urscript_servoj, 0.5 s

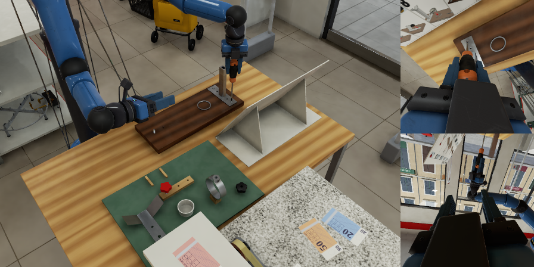R joints 40 22 81 82 -103 80, 559 -340 303, 48 86 -18, -85 40 -35, 56. L joints -19 51 44 0 -95 -48, 676 15 202, 1 0 -100, -92 -40 -1, 33. Torso joints 817. Base. Camera 1000 -1132 1073, -26 64 -72, 93 37 -1
servoj([0.7050, 0.3828, 1.4122, 1.4388, -1.7977, 1.4029]) # right
rq_move(104) # right
servoj([-0.3249, 0.8965, 0.7669, 0.0002, -1.6496, -0.8334]) # left
rq_move(166) # left
set_torso([0.817])
set_base([0.000, 0.000, 0.0000])

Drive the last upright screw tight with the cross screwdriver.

servoj([-0.3316, 0.9161, 0.7313, -0.0117, -1.6421, 0.3494]) # left
rq_move(255) # left
set_base([0.000, 0.000, -0.0005])
